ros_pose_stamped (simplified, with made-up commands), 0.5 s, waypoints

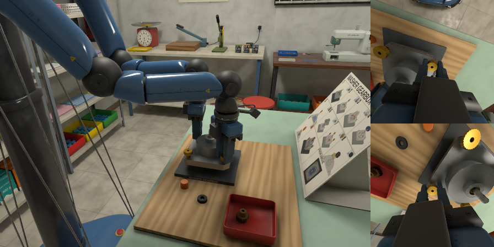R 598 -90 931, 0 0 -100, -55 84 0, 26. L 503 44 932, 0 0 -100, 4 100 0, 24. Base. Camera 577 -752 1367, -13 89 -44, 99 13 -3
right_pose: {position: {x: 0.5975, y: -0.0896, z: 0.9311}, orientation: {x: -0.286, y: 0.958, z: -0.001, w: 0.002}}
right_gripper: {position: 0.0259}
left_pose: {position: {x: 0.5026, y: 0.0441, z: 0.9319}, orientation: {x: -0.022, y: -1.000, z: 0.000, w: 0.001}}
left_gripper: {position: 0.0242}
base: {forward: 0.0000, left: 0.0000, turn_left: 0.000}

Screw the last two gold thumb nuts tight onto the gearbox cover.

right_pose: {position: {x: 0.5971, y: -0.0898, z: 0.9314}, orientation: {x: -0.384, y: 0.923, z: 0.000, w: 0.002}}
right_gripper: {position: 0.0409}
left_pose: {position: {x: 0.5033, y: 0.0440, z: 0.9323}, orientation: {x: 0.083, y: -0.997, z: 0.000, w: 0.001}}
left_gripper: {position: 0.0392}
base: {forward: 0.0000, left: -0.0002, turn_left: 0.000}
